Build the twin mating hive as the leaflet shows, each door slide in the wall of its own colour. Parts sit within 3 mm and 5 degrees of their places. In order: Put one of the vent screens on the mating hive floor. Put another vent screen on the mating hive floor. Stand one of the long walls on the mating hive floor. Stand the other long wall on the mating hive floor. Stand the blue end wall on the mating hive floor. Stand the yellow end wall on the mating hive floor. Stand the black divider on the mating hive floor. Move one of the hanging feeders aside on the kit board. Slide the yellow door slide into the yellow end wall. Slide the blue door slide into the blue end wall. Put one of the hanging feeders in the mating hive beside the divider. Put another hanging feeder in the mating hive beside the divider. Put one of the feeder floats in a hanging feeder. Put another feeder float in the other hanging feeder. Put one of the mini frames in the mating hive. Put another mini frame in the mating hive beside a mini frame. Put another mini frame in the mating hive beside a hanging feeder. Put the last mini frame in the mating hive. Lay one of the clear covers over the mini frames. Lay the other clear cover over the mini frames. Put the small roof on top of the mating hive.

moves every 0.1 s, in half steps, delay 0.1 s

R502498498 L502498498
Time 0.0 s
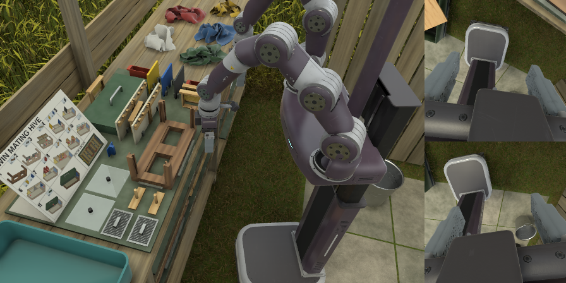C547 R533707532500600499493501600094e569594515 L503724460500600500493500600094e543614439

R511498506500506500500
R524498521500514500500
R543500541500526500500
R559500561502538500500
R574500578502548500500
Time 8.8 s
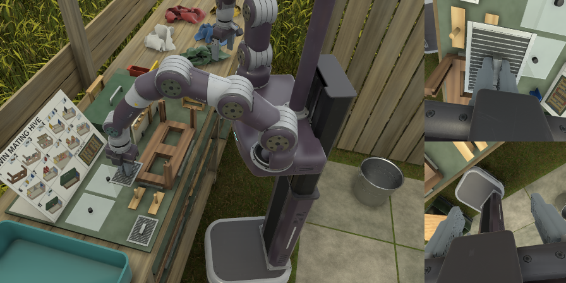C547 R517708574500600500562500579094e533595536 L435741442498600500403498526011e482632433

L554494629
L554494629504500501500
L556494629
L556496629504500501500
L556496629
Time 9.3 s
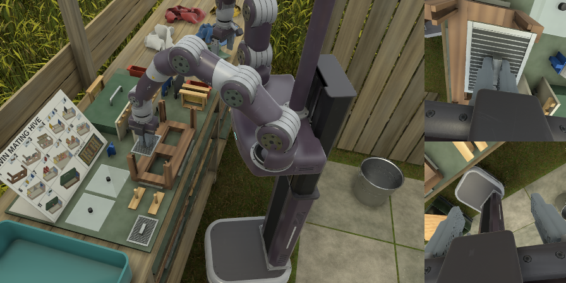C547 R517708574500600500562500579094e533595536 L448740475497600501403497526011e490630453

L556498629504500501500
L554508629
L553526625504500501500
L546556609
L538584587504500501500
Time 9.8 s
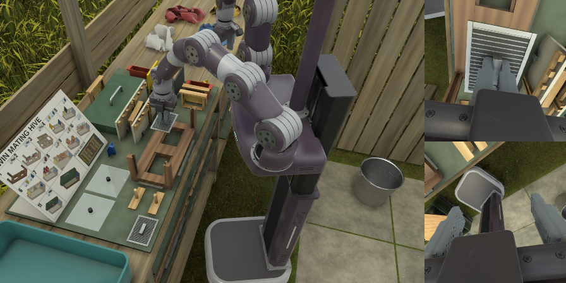C547 R517708574500600500562500579094e533595536 L461746507497600502403496526011e498640471

L527606558
L515610529
L508596510
L504570503
L502534500
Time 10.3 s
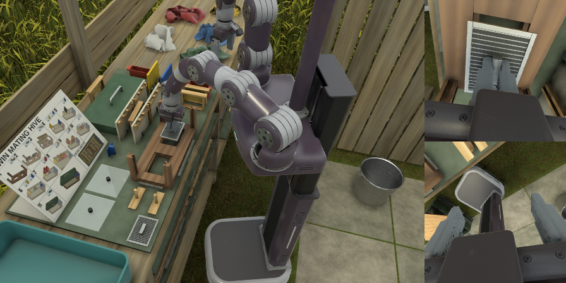C547 R517708574500600500562500579094e533595535 L464771516497600503403496526011e498663478

L502512498
hold
hold
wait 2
L503496496
hold
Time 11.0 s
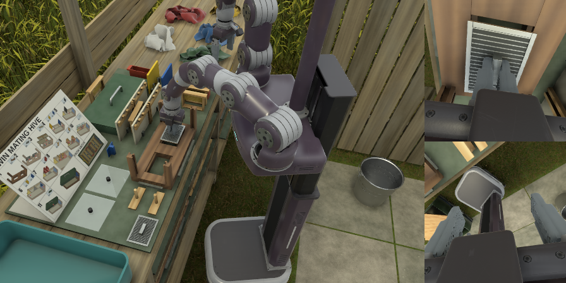C547 R517708574500600500562500579094e533595536 L464773516496600504403496526011e498664478

hold
hold
L499506496
L497514493
L499516494
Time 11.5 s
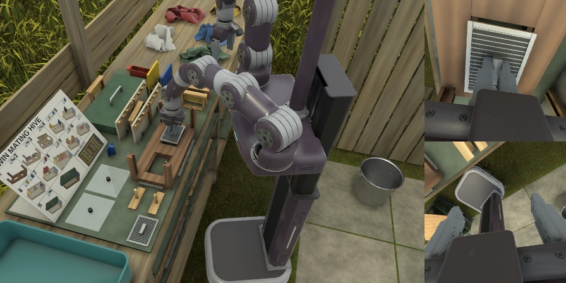C547 R517708574500600500562500579094e533595536 L464774515497600503403496526011e498665478

L501510496
L503504495
L504502493
L503502495496500497500
L503506496493500495500
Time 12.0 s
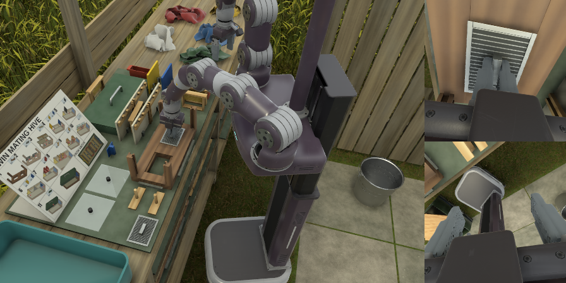C547 R517708574500600500562500579094e533595536 L464776514497600503403497526011e498667478

L500506500495500495500
L500506502496500497500
hold
hold
hold
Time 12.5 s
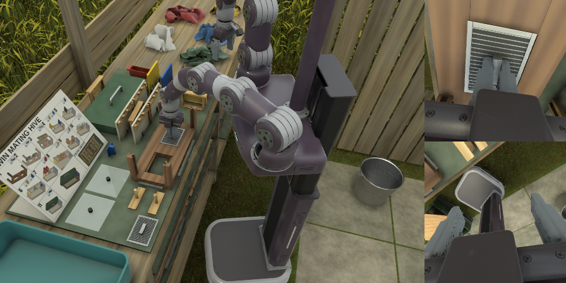C547 R517708574500600500562500579094e533595536 L464777514500600499403500526011e498671478

L502484498
L503468496500500502500
L500468498497500505500
L500482498496500509500
L500492500
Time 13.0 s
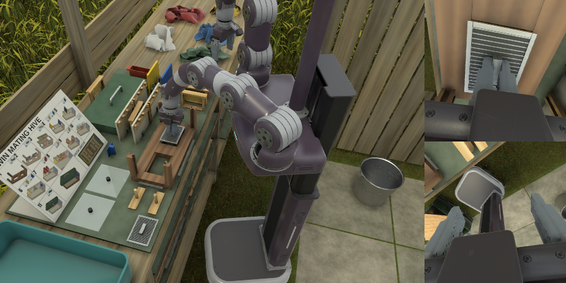C547 R517708574500600500562500579094e533595536 L464772514496600498403497526011e499665479

L502496500499500504500
hold
hold
L500510498
L501520496
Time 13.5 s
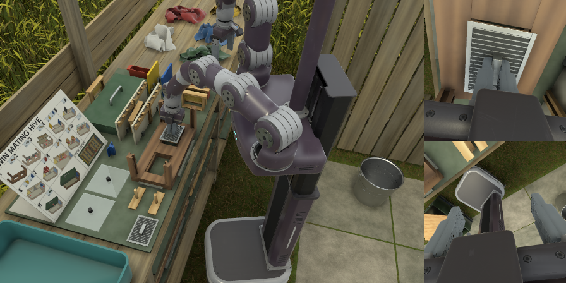C547 R517708574500600500562500579094e533595536 L464773515495600497404496526011e499666479

L503520496
L502512498
L504506501
L506502501
L506504501503500496500
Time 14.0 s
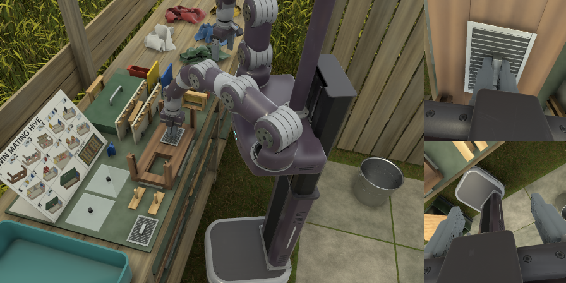C547 R517708574500600500562500579094e533595536 L464776515495600498404496526011e499669480

L504506499504500493500
L499508496
L497506495501500496500
L497506495
hold
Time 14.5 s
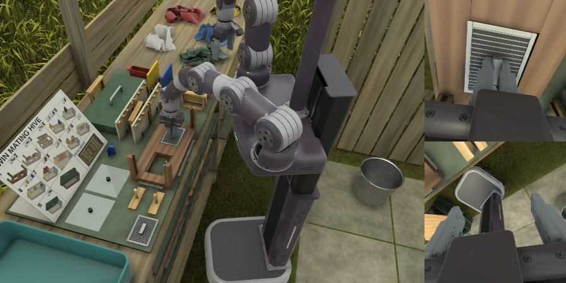C547 R517708574500600500562500579094e533595536 L464777515501600499403501526011e498671478

hold
L501486496500500502500
L503472496500500500500
L500470498496500497500
L498480498493500495500
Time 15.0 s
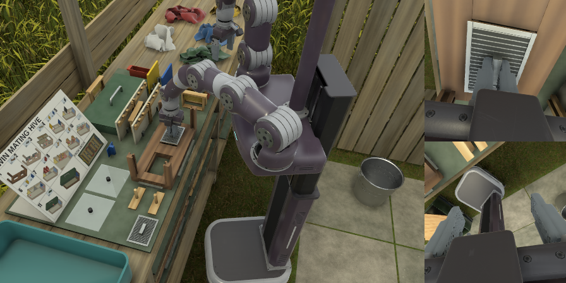C547 R517708574500600500562500579094e533595536 L464773515501600499403501526011e498668478

hold
hold
hold
hold
L502508498
L502518498
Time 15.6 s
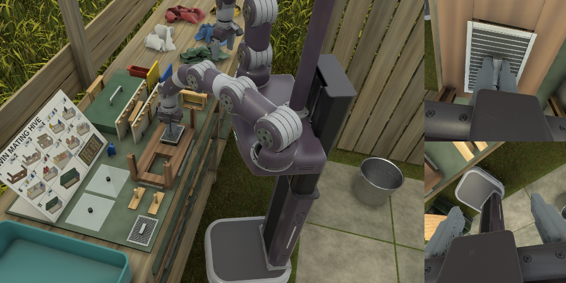C547 R517708574500600500562500579094e533595536 L464772515503600496403504526011e498670478

L502518498
L500512500
L500504502
L500502502
L500504502504500503500
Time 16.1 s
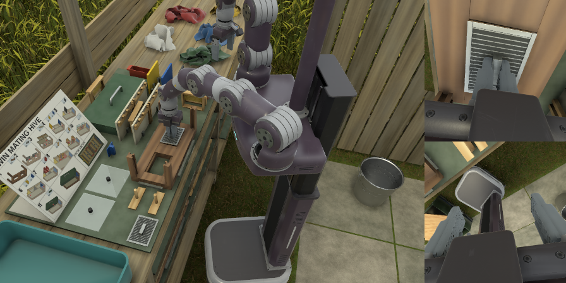C547 R517708574500600500562500579094e533595536 L464776515503600496403504526011e498674479

L502506500505500505500
L503506496505500505500
L503504495505500505500
hold
L503498496
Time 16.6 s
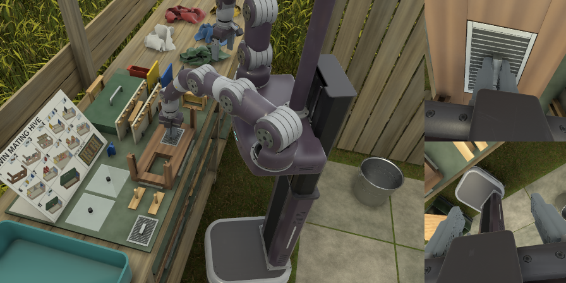C547 R517708574500600500562500579094e533595536 L464778515499600500403499526011e498672478

hold
hold
L502498498500500500513
hold
hold
hold
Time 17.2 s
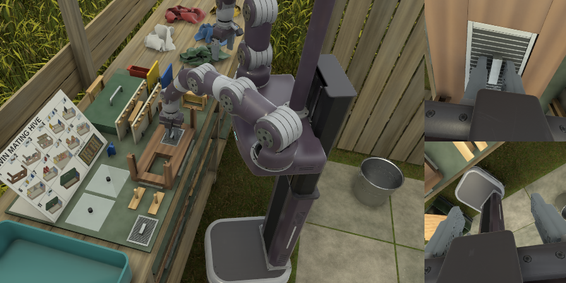C547 R517708574500600500562500579094e533595536 L464778515499600500403499526024e498672478

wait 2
L502472498
L503442496
L501410494
L499392484500500500508
L496382460
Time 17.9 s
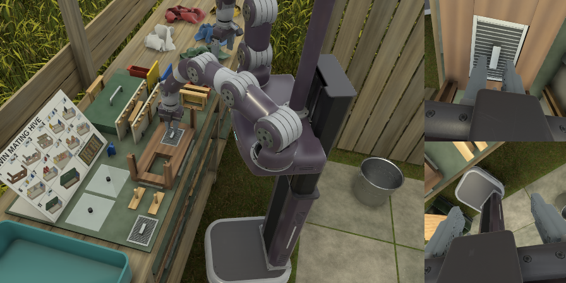C547 R517708574500600500562500579094e533595536 L464762514498600501403498526032e498655477

L493390433498500498500
L486412405
Re500500500 L482442384e482420439
L481470370
L482488366
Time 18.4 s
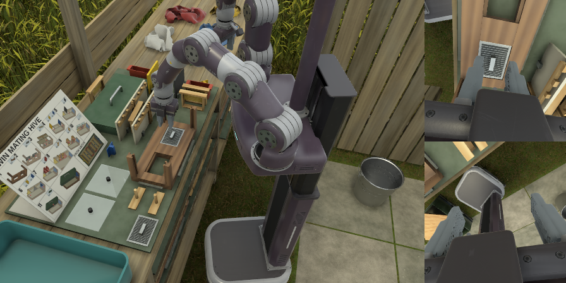C547 R517708574500600500562500579094e533595536 L460742490499600501403499526032e496631462

L482498364
L480498364
L481498362
L483498362
L482500364
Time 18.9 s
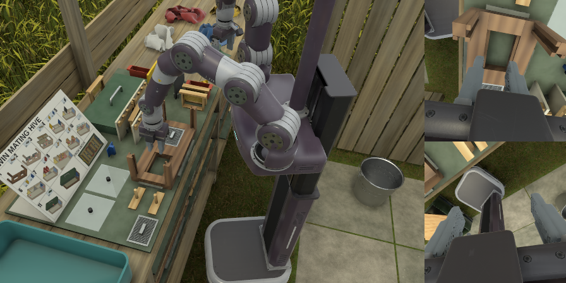C547 R517708574500600500562500579094e533595536 L455742455499600501403499526032e489625442

L482500366
L480500364
L480504364496500499500
L482520366
L485540373
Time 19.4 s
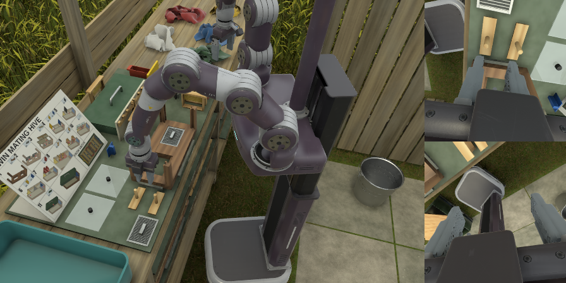C547 R517708574500600500562500579094e533595536 L449744421500600500403500526032e485627421

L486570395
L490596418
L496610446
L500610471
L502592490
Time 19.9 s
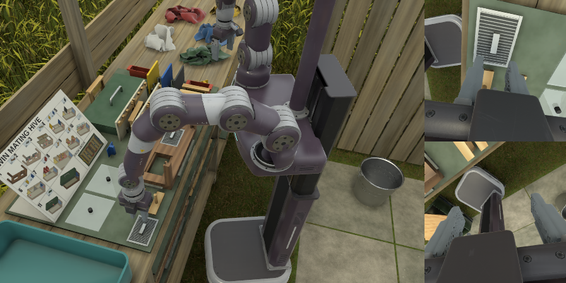C547 R517708573500600500562500579094e533595536 L447768403501600500403501526032e477648408

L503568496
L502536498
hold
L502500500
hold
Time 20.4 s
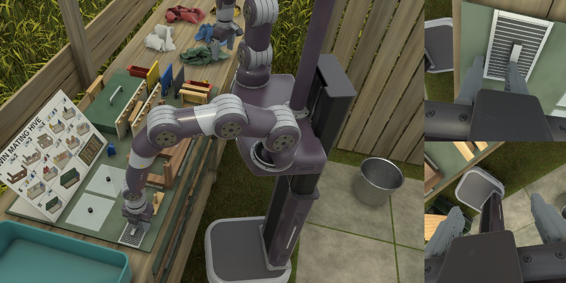C547 R517708574500600500562500579094e533595536 L447777403500600500403500526032e475656408

hold
hold
L500486498
L496476497
L481478494500502500500
L469492492
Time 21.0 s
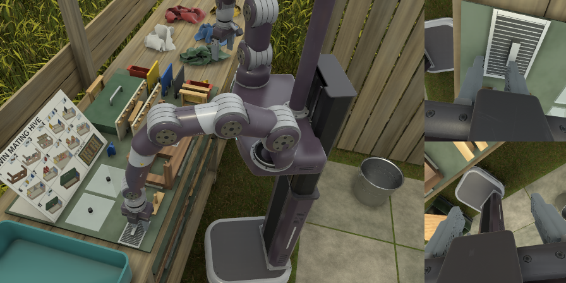C547 R517708574500600500562500579094e533595536 L446775403500600499403500526032e475654408

L467510491
L477524493502502500500
L489518496
L498506498500500500500
hold
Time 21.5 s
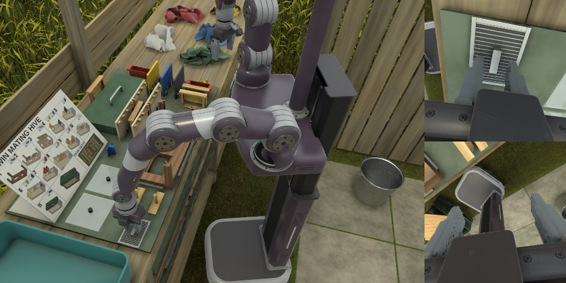C547 R517708574500600500562500579094e533595536 L439778401501600500404500527032e474660407

hold
hold
hold
L502514500
L502530500
